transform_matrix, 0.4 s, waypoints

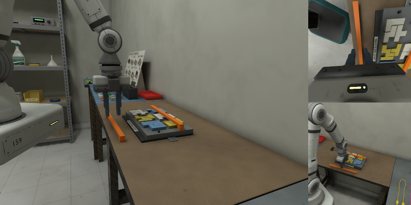R 390 108 54, 1 0 -100, 87 49 0, 26. Camera 583 -454 221, -9 97 -22, 99 10 2
matrix: -0.488 0.873 0.005 0.390 0.873 0.488 -0.003 0.108 -0.005 0.003 -1.000 0.054; gripper: 0.026

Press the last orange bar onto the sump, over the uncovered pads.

matrix: -0.488 0.873 0.005 0.390 0.873 0.488 -0.003 0.108 -0.005 0.003 -1.000 0.042
